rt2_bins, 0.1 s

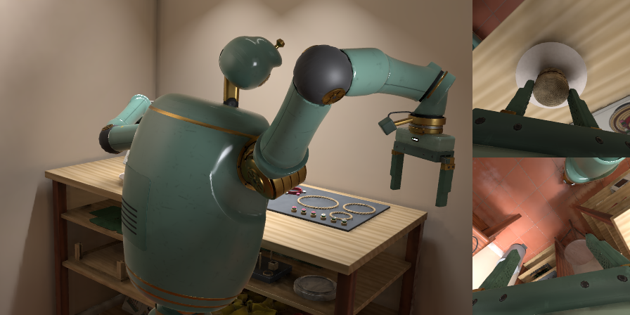R 324 -422 278, 0 0 -100, 0 100 0, 110. L 131 749 82, 0 0 -100, 41 91 0, 57. Base. Camera -490 -1164 565, 46 86 -22, 88 -47 5

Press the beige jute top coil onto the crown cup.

0 128 128 128 128 128 128 0 128 128 126 128 128 128 146 128 128 128
